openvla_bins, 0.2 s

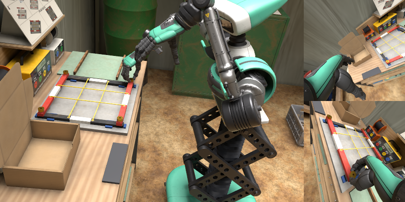R -100 -110 1570, -9 83 56, -82 25 -51, 15, tips 15 33 123, 24 63 125, 6 62 125, -10 40 62, -21 39 56. L 18 -125 978, -9 83 55, 99 4 10, 96, tips 15 12 123, 21 -106 124, 4 -106 125, -13 -107 122, -28 -104 102. Base. Camera 1701, 9 -83 -55

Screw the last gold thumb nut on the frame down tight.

128 128 128 121 187 167 0 128 124 130 129 130 129 128 130 130 128 128 127 128 128 127 128 128 128 128 128 128 255 128 128 128 128 128 128 128 128 128 128 128 128 128 128 128 128 128 128
